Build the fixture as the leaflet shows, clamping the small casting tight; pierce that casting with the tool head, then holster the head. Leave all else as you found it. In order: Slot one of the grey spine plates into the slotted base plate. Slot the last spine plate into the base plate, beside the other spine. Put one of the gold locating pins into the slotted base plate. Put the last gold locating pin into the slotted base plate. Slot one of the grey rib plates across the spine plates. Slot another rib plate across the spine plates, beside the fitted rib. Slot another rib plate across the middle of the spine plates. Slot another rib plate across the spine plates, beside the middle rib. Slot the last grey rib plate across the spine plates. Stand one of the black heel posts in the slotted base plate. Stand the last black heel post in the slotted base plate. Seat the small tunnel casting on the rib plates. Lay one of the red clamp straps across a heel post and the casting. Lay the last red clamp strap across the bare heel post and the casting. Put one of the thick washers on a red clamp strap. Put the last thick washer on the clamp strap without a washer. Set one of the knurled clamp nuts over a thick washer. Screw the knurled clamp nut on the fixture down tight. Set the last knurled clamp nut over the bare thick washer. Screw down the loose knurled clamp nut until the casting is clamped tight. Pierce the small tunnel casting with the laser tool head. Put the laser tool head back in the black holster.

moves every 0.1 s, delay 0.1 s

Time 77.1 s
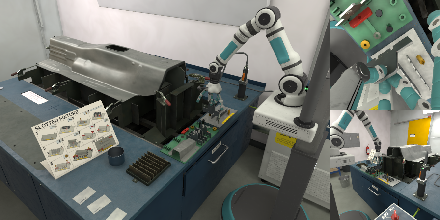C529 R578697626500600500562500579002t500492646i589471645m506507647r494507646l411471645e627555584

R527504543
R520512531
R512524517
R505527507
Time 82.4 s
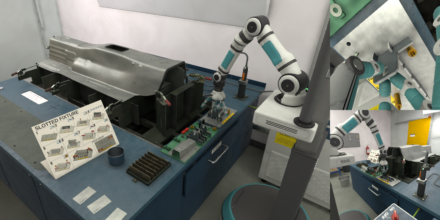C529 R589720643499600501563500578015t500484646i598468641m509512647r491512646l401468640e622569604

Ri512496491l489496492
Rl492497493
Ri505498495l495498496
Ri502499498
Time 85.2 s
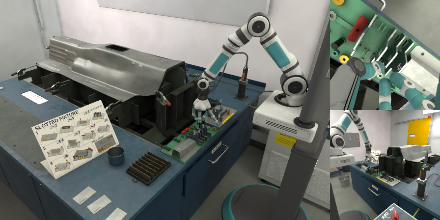C529 R553706584501600500421501439014t500485647i613463629m509512647r491512647l387463629e611560569

R494498487499481501500
R498498494500491500500
hold
hold
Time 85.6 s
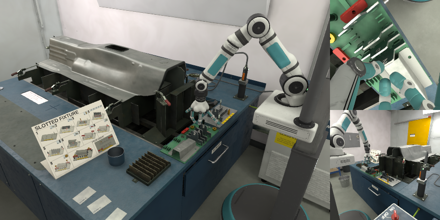C529 R550705579501600500438501421014t500485647i613463629m509512647r491512647l387463629e610561566

hold
hold
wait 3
R499506499
R495513498500500501500
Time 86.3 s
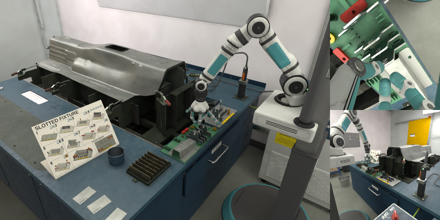C529 R550706579501600500438501422014t500485647i613463629m509512647r491512647l387463629e610561566

R490522496
R488528495
R492528496
R497522499
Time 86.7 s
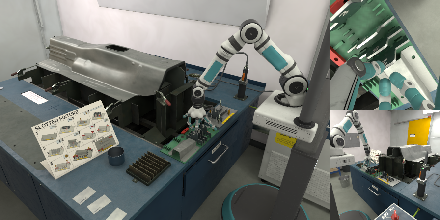C529 R545716578500600500438500422014t500485647i613463629m509512647r491512647l387463629e602568567

R501515500
R502510500
R501505500
hold
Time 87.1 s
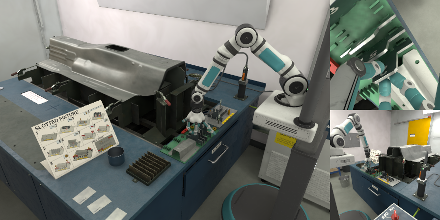C529 R545723577500600500438500422014t500485647i613463629m509512647r491512647l387463629e598573567

hold
Rt500502500m499498500r501498500
Rt500506500m497496500r503496500
Rm497496500r503496500
Rt500506500m496495500r503495500
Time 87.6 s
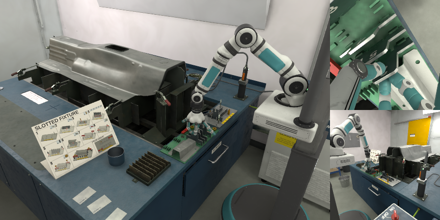C529 R545723577500600500438500422007t500489647i613463629m507510647r493509647l387463629e597573567

Rt500506499m496495500r504495500
Rt500502499m497496500r502498499
Rt500508494i498501502m495494494r505493494l502501501
Rt500514490i495502504m491489490r509489490l505502504
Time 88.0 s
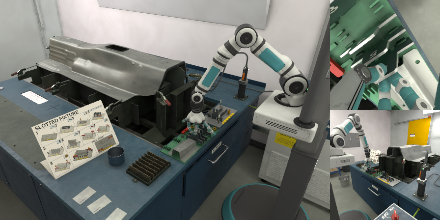C529 R545723577500600500438500422004t500490648i613463629m507508649r493508648l388463629e597573567

Rt500519488i493502506m490487488r511487489l506502505
Rt500517489i494502505l506502505
Ri494502505r510487490l506502505
Ri494502505l506502505
